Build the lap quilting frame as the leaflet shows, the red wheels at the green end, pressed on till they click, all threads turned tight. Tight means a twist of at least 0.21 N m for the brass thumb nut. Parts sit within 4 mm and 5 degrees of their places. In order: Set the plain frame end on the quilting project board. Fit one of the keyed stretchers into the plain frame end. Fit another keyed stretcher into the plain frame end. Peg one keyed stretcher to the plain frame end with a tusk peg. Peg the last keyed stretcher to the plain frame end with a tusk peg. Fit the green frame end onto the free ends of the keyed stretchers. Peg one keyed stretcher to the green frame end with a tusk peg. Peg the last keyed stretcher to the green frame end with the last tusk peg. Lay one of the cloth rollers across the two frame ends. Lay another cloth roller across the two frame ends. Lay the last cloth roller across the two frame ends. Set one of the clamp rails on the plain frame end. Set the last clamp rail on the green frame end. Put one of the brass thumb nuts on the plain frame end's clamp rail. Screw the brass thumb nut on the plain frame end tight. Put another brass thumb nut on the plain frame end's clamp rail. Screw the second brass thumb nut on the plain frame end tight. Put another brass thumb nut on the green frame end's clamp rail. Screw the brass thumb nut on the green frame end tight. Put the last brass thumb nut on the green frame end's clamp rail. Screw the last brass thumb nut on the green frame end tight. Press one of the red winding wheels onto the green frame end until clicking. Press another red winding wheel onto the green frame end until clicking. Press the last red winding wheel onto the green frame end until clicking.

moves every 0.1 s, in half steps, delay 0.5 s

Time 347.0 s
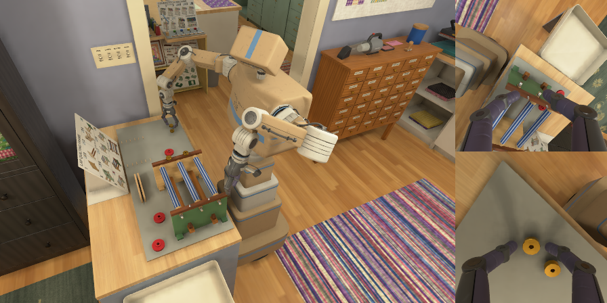C543 R418771599500600500589500455042t500471646i500529646e451666625 L511699412485599493453486413035t500526646i500475647e570626395

Rt500504500i500496500
Rt500504500i500496500
Rt500504500i500496500
Rt500504500i500496500
Rt500502500i500496499
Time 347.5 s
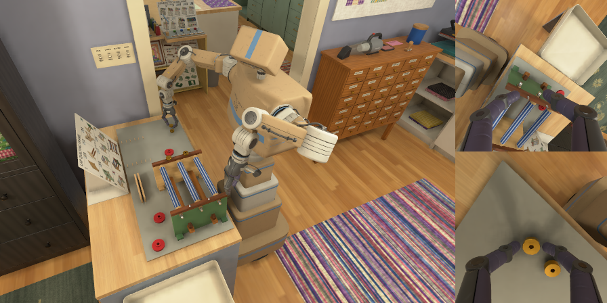C543 R418771599500600500589500455032t500476646i500524646e451666625 L511699412485599493453486413035t500526646i500475647e570626395

Rt500506498i500488496
Rt500511495i500481492
R503484500t500512495
R502460499t500513495i500481493
R505432489500490500500
R508412474500476500500
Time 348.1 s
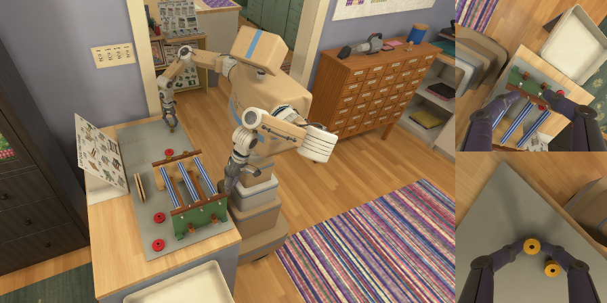C543 R418771599500600500589500455024t500480646i500521647e451666625 L511699412485599493453486413035t500526646i500475647e570626395

R512400459500460500500
R516394447500448500500
R518392440502440499500
R519390437502438499500e488436467
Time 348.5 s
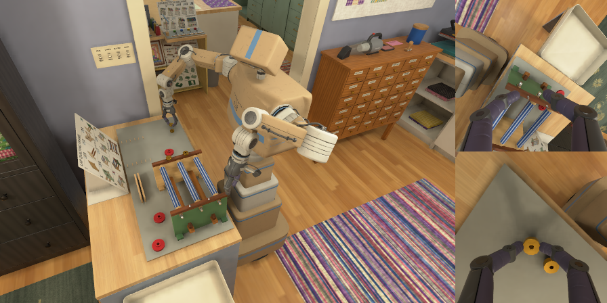C543 R418768599500600500589500455022t500481645i500519646e452665627 L510699412485599493453486413035t500526646i500475647e570626395

R517392438500440497500e491424460
R517390438499440498500e497414455
R520396439500438500500e502416452
R520410439500438500500e506420446
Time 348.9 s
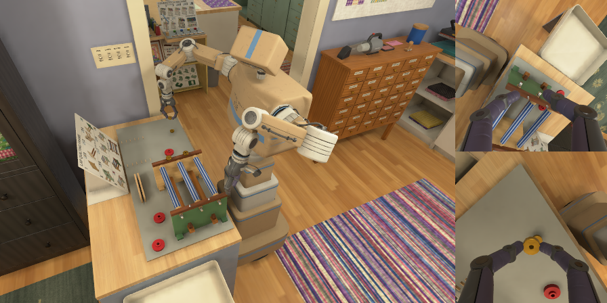C543 R420749592499600500598501479022t500481645i500519646e453656628 L511699412485599493453486413035t500526646i500475647e570626395

R519434434500436497500e502438442
R521468433500434497500e494462440
R519492434500434500500
R519498437500436500500
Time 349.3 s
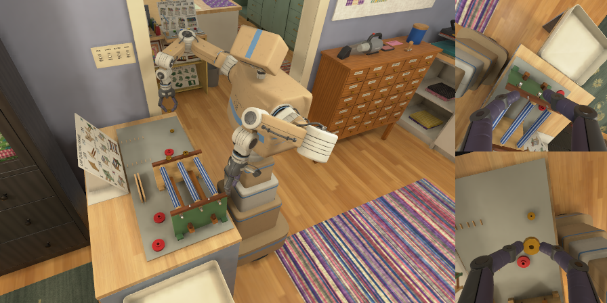C543 R424724577499600500596501528022t500481645i500519646e452637619 L511699412485599493453487413035t500526646i500475647e570626395

R516498447499446498500
R513498461499460498500
R509498479498476501500
R504498492498490501500
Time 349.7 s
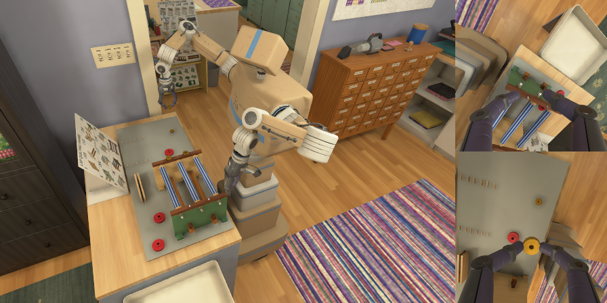C543 R427713565500600500577500564022t500481645i500519646e453628611 L511699412485599493453486413035t500526646i500475647e570626395

hold
hold
hold
hold
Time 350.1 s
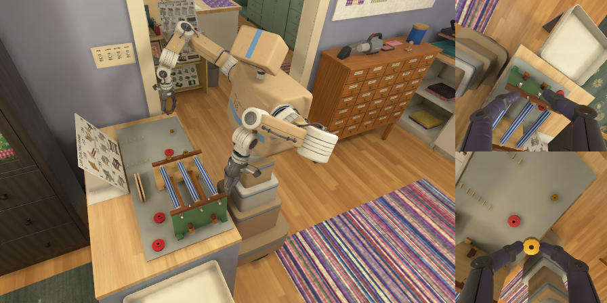C543 R430713554500600501546499589022t500481645i500519646e451626601 L511699412485599493453487413035t500526646i500475647e570626395

R502498503
hold
R502498503
R502498503
hold
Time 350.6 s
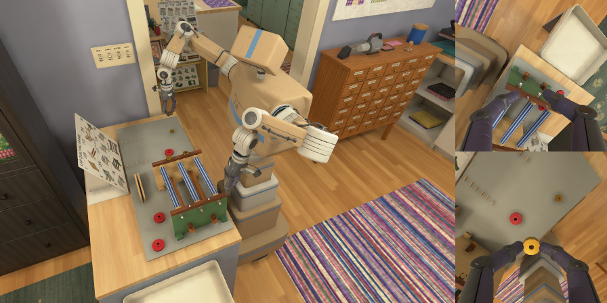C543 R430713553500600500542500591022t500481645i500519646e451626600 L511699412485599493453487413035t500526646i500475647e570626395

hold
B500504503
B498515511
B495529521
B493541530
B492549536
B491550537
B492545533
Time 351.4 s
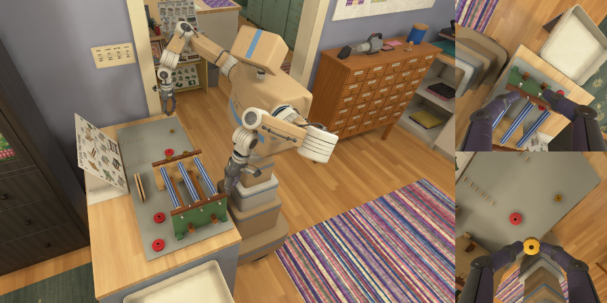C543 R430713553500600500542500591022t500481645i500519646e451626600 L511698412485599493453486413035t500526646i500475647e570626395

B494534526
B497518514
B500511508
B502518513
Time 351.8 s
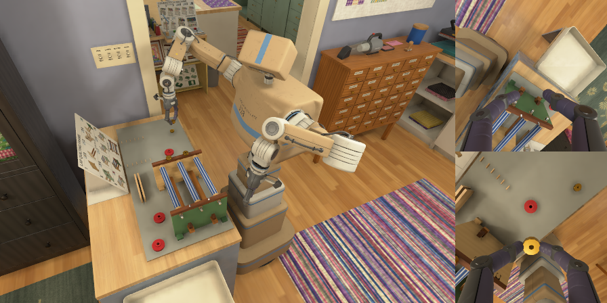C543 R438713530500600500535500594022t500481645i500519646e454626579 L529699396485599492460487409035t500526646i500475647e590627384

B503532525
B503546535
B503551538
B503551538
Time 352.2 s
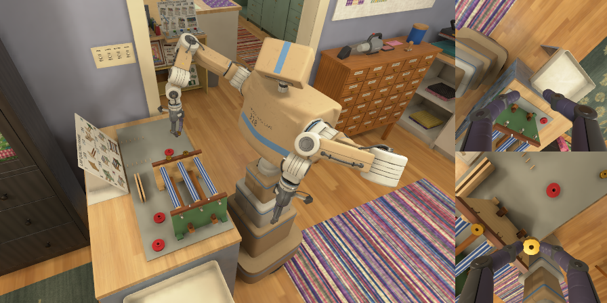C543 R447713509499600501528500596022t500481645i500519646e458626561 L548699382485599491467487407035t500526646i500475647e608626376

B503541531
B502527520
hold
hold
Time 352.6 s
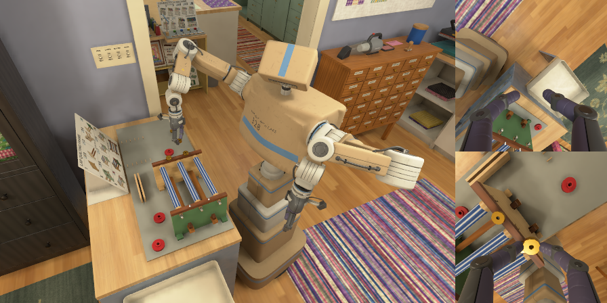C543 R451714492500600500521500598022t500481645i500519646e461626542 L560698372487599490473486405035t500526646i500475647e623627368

hold
hold
hold
hold
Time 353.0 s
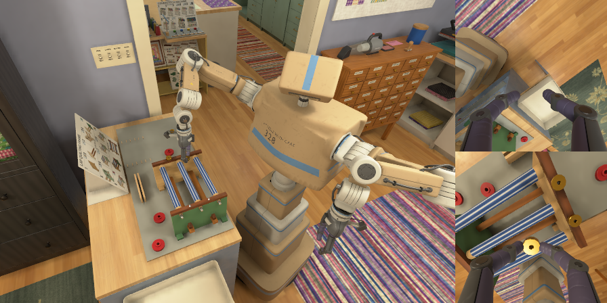C543 R462713465500600501512499599022t500481645i500519646e466626518 L582699355487599489482487403035t500526646i500475647e643626359

hold
hold
R510500490500482500500
R521500475500462500500
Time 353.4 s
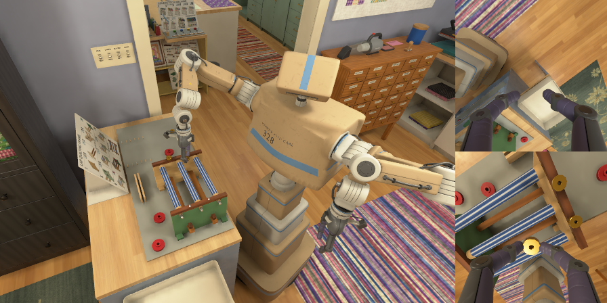C543 R462713466500600500512500599022t500481645i500519646e466626519 L581698357487599488482486403035t500526646i500475647e645626359

R531500461500444500500
R535500453500434500500
R535500450500432500500
R534500451500430500500
